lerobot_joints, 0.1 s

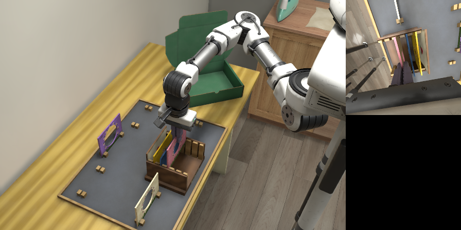R joints 41 103 -85 129 103 -86 -8, 574 152 175, 0 0 -100, 100 10 0, 4. Torso joints 674. Base. Camera 167 854 1052, 37 -62 -69, -85 -52 0
{"j1.pos": 41.4, "j2.pos": 102.5, "j3.pos": -84.9, "j4.pos": 129.0, "j5.pos": 103.1, "j6.pos": -86.0, "j7.pos": -8.0, "grip.pos": 3, "t1.pos": 674.1, "forward.pos": 0.0, "left.pos": 0.0, "turn_left.pos": 0.0}

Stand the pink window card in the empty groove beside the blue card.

{"j1.pos": 41.0, "j2.pos": 100.4, "j3.pos": -88.6, "j4.pos": 129.8, "j5.pos": 99.0, "j6.pos": -84.3, "j7.pos": -7.2, "grip.pos": 0, "t1.pos": 674.2, "forward.pos": 0.0, "left.pos": 0.0, "turn_left.pos": 0.0}
